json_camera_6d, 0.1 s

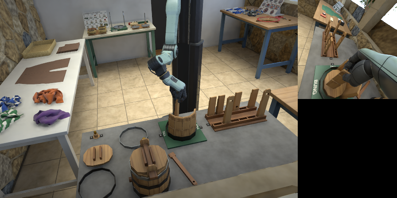R 175 -1 1245, 9 82 56, 90 17 -40, 5, tips 20 45 148, 31 69 150, 8 69 150, -13 52 68. Base. Camera 935, -8 -83 -56
{"arm": {"position": [0.175, -0.001, 1.245], "rotation": [0.425, -0.542, 0.725, 0.901, 0.174, -0.398], "gripper": 0.005, "thumb": [0.020, 0.045, 0.148], "index": [0.031, 0.069, 0.150], "middle": [0.008, 0.069, 0.150], "ring": [-0.013, 0.052, 0.068]}, "base": [0.000, 0.000, 0.000]}

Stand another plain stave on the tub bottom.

{"arm": {"position": [0.133, 0.013, 1.241], "rotation": [0.349, -0.551, 0.758, 0.934, 0.135, -0.331], "gripper": 0.000, "thumb": [0.024, 0.074, 0.136], "index": [0.028, 0.053, 0.144], "middle": [0.007, 0.055, 0.143], "ring": [-0.013, 0.052, 0.068]}, "base": [0.000, 0.000, 0.000]}
